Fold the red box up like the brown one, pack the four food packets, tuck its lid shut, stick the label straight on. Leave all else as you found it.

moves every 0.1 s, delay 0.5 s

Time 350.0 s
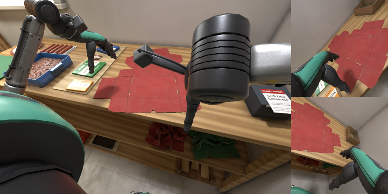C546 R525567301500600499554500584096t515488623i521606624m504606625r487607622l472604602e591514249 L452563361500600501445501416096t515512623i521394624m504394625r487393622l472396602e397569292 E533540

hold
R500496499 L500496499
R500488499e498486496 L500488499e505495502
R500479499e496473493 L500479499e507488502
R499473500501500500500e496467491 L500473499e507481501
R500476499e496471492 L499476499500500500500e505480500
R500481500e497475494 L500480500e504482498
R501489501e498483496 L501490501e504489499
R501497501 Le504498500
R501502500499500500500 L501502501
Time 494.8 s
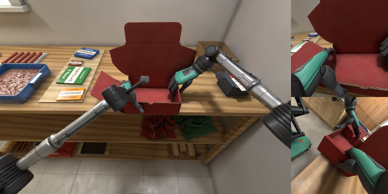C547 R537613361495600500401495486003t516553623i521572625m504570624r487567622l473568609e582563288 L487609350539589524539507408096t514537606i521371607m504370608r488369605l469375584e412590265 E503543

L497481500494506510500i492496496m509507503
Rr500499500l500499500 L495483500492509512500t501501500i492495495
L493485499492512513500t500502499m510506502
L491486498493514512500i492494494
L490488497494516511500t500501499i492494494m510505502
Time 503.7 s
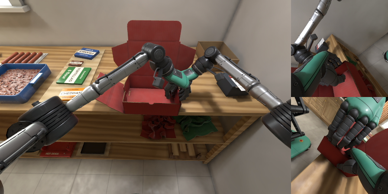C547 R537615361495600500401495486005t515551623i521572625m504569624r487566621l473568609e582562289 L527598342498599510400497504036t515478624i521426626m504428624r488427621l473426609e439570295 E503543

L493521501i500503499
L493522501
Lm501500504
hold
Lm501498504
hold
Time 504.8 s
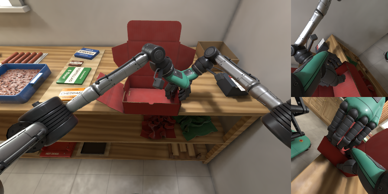C547 R537615361495600500401495486005t515551623i521572625m504570624r487567621l473568609e582562289 L528598342498599511400498504034t515478624i521429625m504430624r488427621l473426609e439570295 E503543

L495511500i500502500m501495505
L497507500i500502500
L497504499
Rt501504499i500496499m500499500 L497501499
L497499499i500500501
Rr500499500 L498497500i500499500m500497501
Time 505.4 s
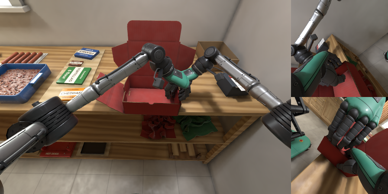C547 R537615361495600500401495486005t515551623i521572625m504570624r487567621l473568609e582562289 L528598342498599511400497504035t515478624i521428625m504429625r488427621l473426609e438570295 E503543

Rt500505498 L498497500
L498498500m500500499
L498501500i500499500m500503497
L499504500
L499506500
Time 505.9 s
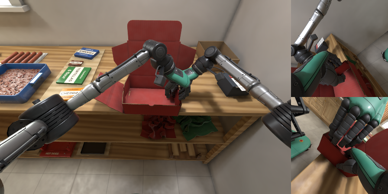C547 R537614361495600500401495485006t516550624i521572625m504570624r487566621l473568609e582562288 L527596342494599510400494504036t515478624i521430626m505426629r488427621l473426609e439568296 E503543

L499506500m499501499
L498506500
L498507500
L499507500
L499507500i500498500
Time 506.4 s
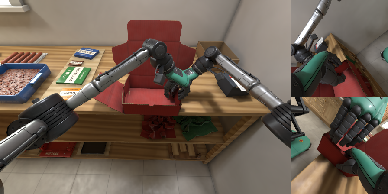C547 R537615361495600500401495485006t516550624i521572625m504570624r487566622l473568609e582562288 L526597342493599509400493504035t515478624i521429625m505428626r488427621l473426609e439568296 E503543

Li500497500
L499506500i500496501m500498501
hold
Li500495501m501497501
L500508500
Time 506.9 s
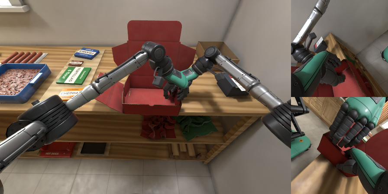C547 R537615361495600500401495486006t515550624i521572625m504570624r487566622l473568609e582562288 L526598342494599510400494504033t515478624i521431625m504430625r488427621l473426609e439569295 E503543

L500510500m501497502
L499512499i500494501
L499514499499500502500
Rt501506498m500498499 L499516499i500493501
Rt501505498 L501512500m500495502
L499511500i500499500
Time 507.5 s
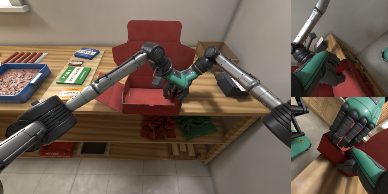C547 R537615361495600500401495486006t515550624i521572625m504570624r487566622l473568609e582562288 L526598342495599510400495504033t515478624i521431625m504429624r488427621l473426609e439569295 E503543

Rm500499500 Li500501500m500496502
Li500503500
Rt501507498
Ri500498500 Li500503499
hold
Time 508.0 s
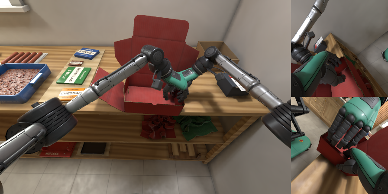C547 R537615361495600500401495485006t515549624i521571625m504569624r487566622l473568609e582562288 L526600342496599510400495504037t515478624i521424626m504428625r488427621l473426609e438571295 E503543

Lm500499501
Rt502512495i500494499m500497499 L499509500
Rt503520491i500491498m500495498r500498499 L499507500
Rt503520491i500490498 L499504500m500500501
Rr501497499 L499502500
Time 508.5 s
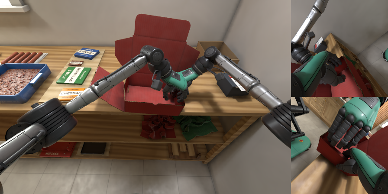C547 R537615361495600500401495485007t515549624i521571625m504569624r487566622l473568609e582562288 L526600342496599510400496504036t515478624i521429625m504427626r488427621l473426609e438571295 E503543

Rr501496499 L499500500
Rt502520491i499489497m501494498l500499500 L500498500
Rt502518492i499490498 L500496500
Rt503521490i499489497 L501494500
Rt503524488i500487497m500493498r500495498 L501493500m500498500
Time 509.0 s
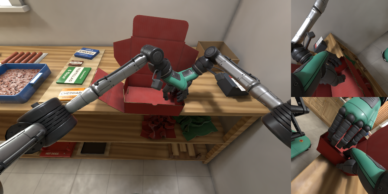C547 R537615361495600500401495485005t516551624i522571625m504569624r487567621l473568609e582562288 L526600342495599510400495504034t515478624i521429625m504429626r488427621l473426609e438570295 E503543

Rt504527486i500485496m500492497r500494498 L501491500m500500499
L500490500m500501499
L500489500
L500492499
L500496499
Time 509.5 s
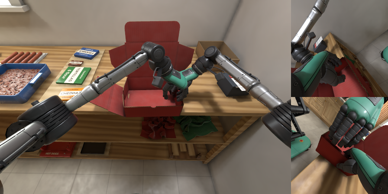C547 R537615361495600500401495485004t516551623i521571625m504569624r487567622l473567609e582562288 L525598342493599509400493504035t515478624i521429625m504427627r488427621l473426609e439569295 E503543

hold
hold
hold
hold
hold
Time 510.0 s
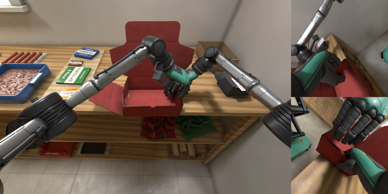C547 R537615361495600499401495485004t516551623i522571625m504569624r487567621l473567609e582562288 L526594341493599509400493504035t515478624i521429625m504428626r488427621l473426609e439567296 E503543

L499500500
hold
Rt503525487i499485496m500491497
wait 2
L505501499500497500500
L510503499500495500500
L509505499500496500500
L505507499500498500500
L501508500
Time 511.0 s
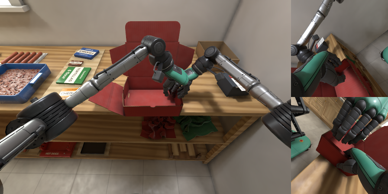C547 R537615361495600499401495485004t516551623i521571625m504569624r487567621l473567609e582562288 L525594342493599509400493504035t515478624i521429625m504428626r488427621l473426609e439567296 E503543

L500507500e497500500
L499506500
L499507500i500499501
Rt502521490i499487497m501492497r501495498 L498507500
Rt501515493i499490497m501494497r501496498l500501500
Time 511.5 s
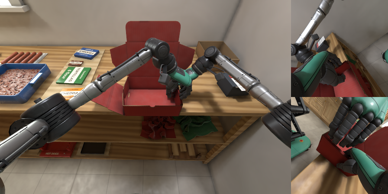C547 R537615361495600499401495485004t516551623i521571625m504569624r487566621l473567609e582562288 L528596341493599508400493499035t515478624i521429625m504428626r488427621l473426609e441569296 E503543

Li500497501
Rt502519491i500489497m500493497
Rt502516493i500491498m500494498r500497499 Li500496501
L498506501i501496501
L498504501
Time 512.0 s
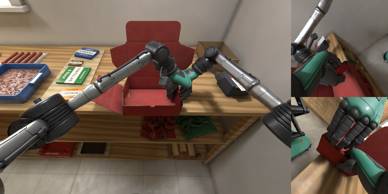C547 R537614361495600500401495485004t516551623i521571625m504569624r487566621l473567609e582562288 L529597341494599509400494499034t515478624i521430625m504428626r488427621l473426609e440568296 E503543

L497503501
Li500496501
L497505500
L497507500i500497501
L497509500
R500501500 L497510500
R500502501 L497512500
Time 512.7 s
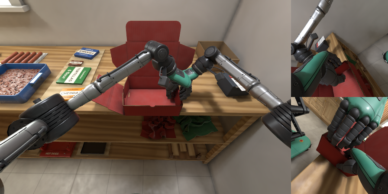C547 R537614361495600499401495485004t516550624i521571625m504569624r487566621l473568609e582562288 L528597341494599509400494499035t515478624i521428625m504428626r488427621l473426609e440568296 E503543

R500503501 L496513501
R500504501t502519491i500489497m500492497l500499500 L496515501
Rt502522490i500487497 L495516501i501498501
R500504500t503525487i500485496m500491496r501496499 L495518500
R500505500 L495519500
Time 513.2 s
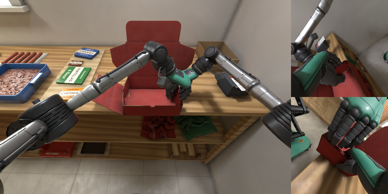C547 R537614361495600500401495485004t516550624i521571625m504569624r487566621l473568609e582562288 L528597341495599509400495499035t515478624i521428625m504428626r488427621l473426609e439569296 E503543

L495520500
R500505501t503524488
hold
hold
Rt502520491i499487497 L495520501i502498502
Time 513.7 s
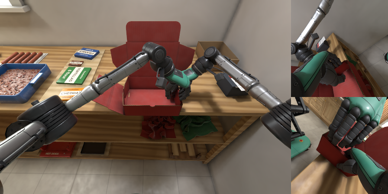C547 R537615361495600500401495485004t515551623i521570625m504568623r487566621l473567609e582563289 L528597342497600509400497499035t515478624i521428625m504428626r488427621l473426609e438569296 E503543

R500506500t502516493i499490498m501493497r500497499
Rt501513495i500492499m501495499l500501500 L494521501
Rt501511496i500494499m501496499r500498499
Rt501510496i500495499m500497499 Li502499501
Rt501509497
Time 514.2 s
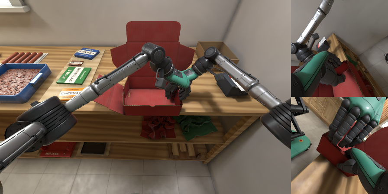C547 R537615362495600500401495485004t515551623i521570625m504568623r488566621l473567609e581563289 L528597342497600510400498498035t515478624i520428625m504428626r488427621l473426609e438570296 E503543

Rt501508497i500496499m500498500r500499500
hold
Rt501508497
Rt501507498i500497500
hold
R501505501m500498500
Li502500502
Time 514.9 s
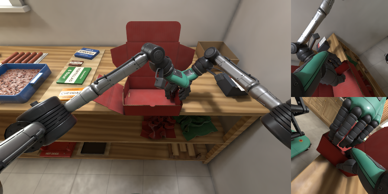C547 R537615361494600500401495486005t515550624i521571625m504569624r487567621l473568609e582563289 L528597342498600509400498498035t515478624i521428625m504428626r488427621l473426609e438570296 E503543

Rt502515494i500493498m500496499
R500506501t503526487i500487496m500493497r500497499l500499500 L495522500
R500507501t504528485i500485496m500492497 Li501500501
R500508501r501496499 L494522500499500506500
R500509501
R500509501 Li502500500
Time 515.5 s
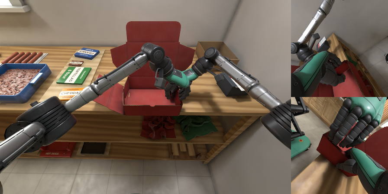C547 R537615361494600500401495485005t515550624i521571625m504569624r487567621l473568609e582563289 L528597342498600510400498498035t515478624i521428626m504428626r488427621l473426609e438570296 E503543

R500510501t503526486 L495523501i502500500
hold
hold
hold
R500508501 L496517500
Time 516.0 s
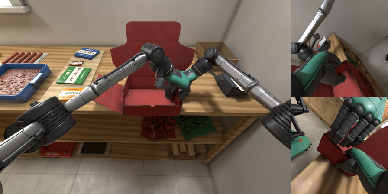C547 R537616362494600500401494485003t516551623i521571625m504569624r488567621l473567609e581563289 L527597342498600510400498498035t515478624i521428626m504428626r488427621l473426609e438570296 E503543

R500507501 L497513500
R500506501 L498508501i502501501
R500504500499500499500 L499504500
R500503500 L500500500
R500502500 L500495500
R500501500 L499489500
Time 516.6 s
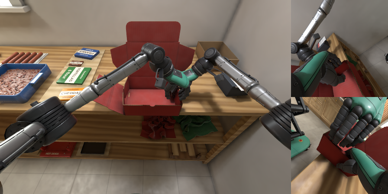C547 R537616361494600500401494485003t516551623i521571625m504568624r488566621l473567609e581563289 L528597342497600509400497498035t515478624i521428625m504428626r488427621l473426609e438570296 E503543

R500500500 L499485500i499500500
L499489500
Li498500499
Rt503525487m501491497
hold
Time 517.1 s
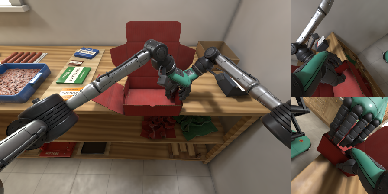C547 R537615361495600499401495485004t516551623i521571625m504569624r488566621l473567609e582563288 L527595341493599509400493498035t515478624i523429626m504428626r488427621l473426609e439568296 E503543

hold
R499500500t501513494i500492498m500496498r500498500
R498500500t499500500i499500500m499500500r499500500
R497500500t500499500i500501500m499501500r500501500l500501500
R496500500t500499500i500502500m500502500r500502500l500502500
R496501500t500499499i500502500m500502500r501503500l500503500
R496501500t500498499i500503500m500503500r500503500l500504500
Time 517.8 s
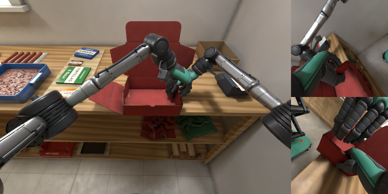C547 R537615361495600499401495485004t516551623i521571625m505569624r488566621l473567609e582563288 L527592341493599509400493498035t515478624i521429625m504428626r488427621l473426609e439566297 E503543

Rt500497498i500503500m500503500
Rt500497499m500501500r500500499l499500500
Ri500499500m500499500r500498500l500497500
Rt499493501r500497500l500496500
Rt499487501i500497500m500498501r500497501l500496500
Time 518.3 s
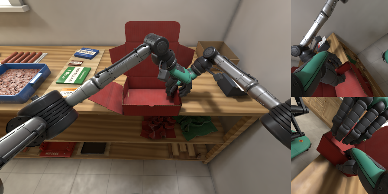C547 R536615361495600499401495485009t516548624i521573625m504571624r488569621l473570609e581563288 L527592341493599509400493498035t515478624i521429625m504428626r488427621l473426609e439566297 E503543

Rt499479501i500505500m500506501r500505501l499505500 L495496498t500506500i500494500m500494499r500494500l500494500
Rt500477501i500512500m500512501r500512501l500511500 L485489496t500509500i500490500m500491499r500491500l500491500
Rt500479501i500515501m500514501r500515500l500515500 L477484495m500492500
Ri500509500m500508500r500509500 L475482494
R500495499i500502500m500502500 L469483496499499499500
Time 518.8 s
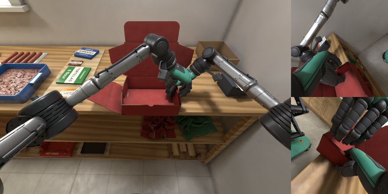C547 R535615361495600499401495485016t515542623i521574625m504572624r488568621l473568609e581563288 L527592341493599509400493498035t515478624i521429625m504428626r488427621l473426609e439566297 E503543

R500486500i500497500m500498500 L457484500499497496500
R500479500i500496500m500496500 L446487503498496494500
R499477500i500495500 L442488504498496493500
R499478500i500496500 L441487504497496493500
R500478500 L442487504497496493500
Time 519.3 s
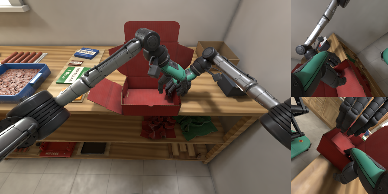C547 R535615361495600499401495485057t515514624i521588626m504585625r488582622l473582609e581563288 L519586339493599509400493498053t514487624i521419625m504420625r488419621l473417609e431566296 E503543

R501477500 L443487504497496493500
R501477500 L443488504498496493500
R500477500e504489502 L443488504498495493500
R500478500 L442488504498495493500
R489482499499504499500 L445492500498497493500
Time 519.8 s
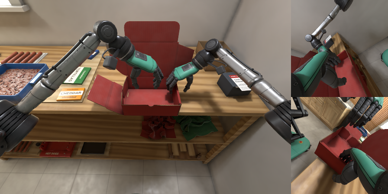C547 R535605361495600499401495485054t515513624i521582626m504581625r488582622l473583609e583560289 L492579340504600506400504492053t514487624i521419625m504420625r488419621l473417609e409568286 E503543

R470489496498510496500 L450500494499500492500e474496471
R453496493497514495500 L454508489500503492500e476498468
R447500492497515494500 L454510488501503491500e478498468
R456512494497513496500 L454510488501503491500
R472529496499508497500 L455510488500503491500
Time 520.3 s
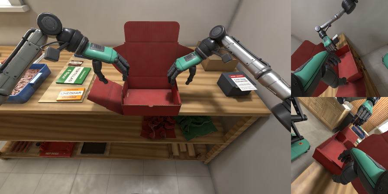C547 R535594361495600499401495486053t515513624i521581626m504581625r488582622l473583609e585555290 L464573342516599504403517484053t514487624i521419625m504420625r488419621l473417609e393566274 E503543

R488545498499504499500 L456510488500504491500
R497551499 L456511488500503491500
R501541500 L465508490501502493500
R501522500 L481505494
hold
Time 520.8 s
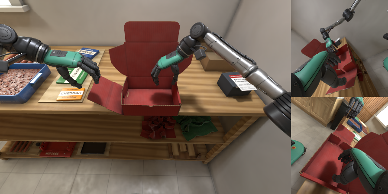C547 R515595358503600495400503508053t515513624i521581626m504581625r488582622l473583609e580559291 L441576336532595505406532488053t514487624i521419625m504420625r488419621l473417609e383565258 E503543

hold
hold
hold
R500502499 L502521497501497492500
R500505499 L505541494503494484500
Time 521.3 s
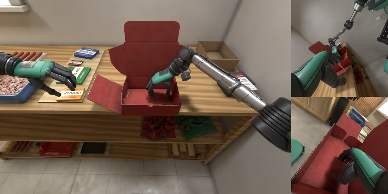C547 R513613357503600494401504509053t515513624i521581626m504581625r488582622l473583609e577565289 L425579332542590505410543492053t514487624i521419625m504420625r488419621l473417609e381566251 E503543

R500507499 L506556491503492479500
R499507500 L506554491504491478500
R500507500 L507555491504491478500e527537477
R500507500 L509554492504491479500e529533484
R500506500501499500500 L511553494504492480500
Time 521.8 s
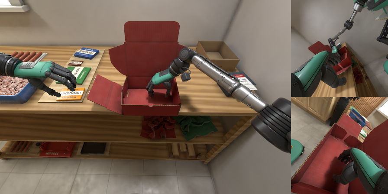C547 R513614357503600494401503509053t515513624i521581626m504581625r488582622l473583609e577565289 L426584331548588506413548490053t514487624i521419625m504420625r488419621l473417609e382571247 E503543

R500507499 L514549498504493482500
R500507499 L519536506503495487500
R500507500 L524521513502497493500
R501509500 L526509517501499497500
R502511499 L525503518
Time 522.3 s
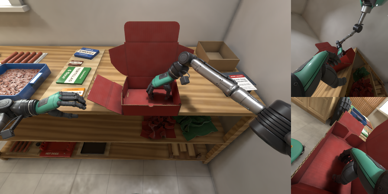C547 R513617357503600494401503509053t515513624i521581626m504581625r488582622l473583609e576566288 L431611328575563521439578484053t514487624i521419625m504420625r488419621l473417609e396589237 E503543

R502511499m500502501 L516500513
L506500507
Rm500503502
hold
Rm500504502
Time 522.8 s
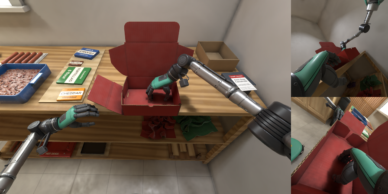C547 R512619358502600496400502509052t515513624i521580625m504579624r488582622l473583609e576567288 L440623333583548529454588484053t514487624i521419625m504420625r488419621l473417609e406596243 E503543

hold
Ri500502500m500505502
L500501502
Rm500506503
hold
Rm500507503
hold
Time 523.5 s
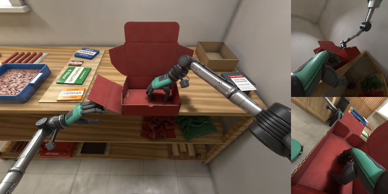C547 R512619358501600496400501509052t515513624i521580625m504579624r488582622l473583609e576568288 L444623336583548529454587484053t514487624i521419625m504420625r488419621l473417609e408597245 E503543

Ri499502501
Rm500508503 L501494507499502503500
L502483517497506508500
Rm500508503 L504474525496509512500
Ri500502500m500508503 L505472528496510514500e486480533
L508473527497510514500e489478535
Rm500509503 L509473528498510514500
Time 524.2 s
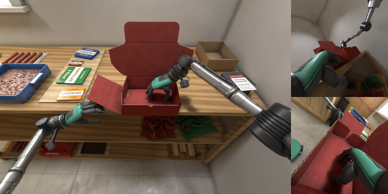C547 R512619358501600496400501509052t515513624i521580625m504579625r488582622l473583609e576568288 L444623336583549528454587484053t514487624i521419625m504420625r488419621l473417609e408596246 E503543

L513473528499510514500t492495500
L516474525499510515500t494496500
Rm500510503 L521474518499508514500t499499500
L524473511499506513500m500499500
L528475505499504511500
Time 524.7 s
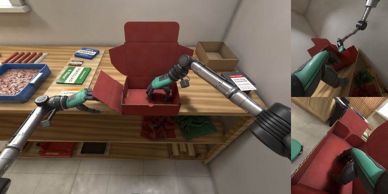C547 R512619358501600496400501509053t515513624i521581626m504580625r488582622l473583609e576568289 L447612346574567512435575487059t526493624i521419625m504420625r488419621l473417609e403587262 E503543

L529476504500502509500
Rm499511503 L524482503500501506500
L513491502500500503500
hold
Ri500501499 L500501501m500498500
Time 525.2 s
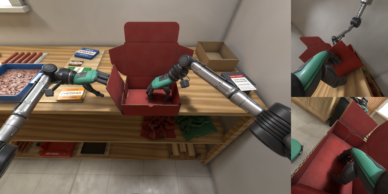C547 R512619358501600497400501509053t515513624i521581626m504580625r488582622l473583609e576568288 L456599355557582501418557496053t515487624i521419625m504420625r488419621l473417609e405578275 E503543

Rm499511503
Rm500512503 L502500502
Ri500499500 L512496500500502498500
L523494498500504497500
L529501497
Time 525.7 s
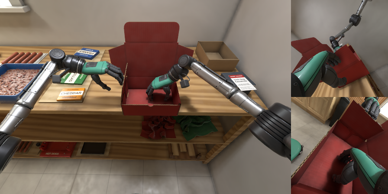C547 R512619358501600497400501509053t515513624i521581626m504580625r488582622l473583609e576568288 L463593355550587501413550497053t515487624i521419625m504420625r488419621l473417609e406577277 E503543

Rm499513504 L529513499
Rm499513503 L524525500500500501500
L517530501500500504500i501497501
L510527503500500511500
Rm499514503 L507519504500501516500i501500500
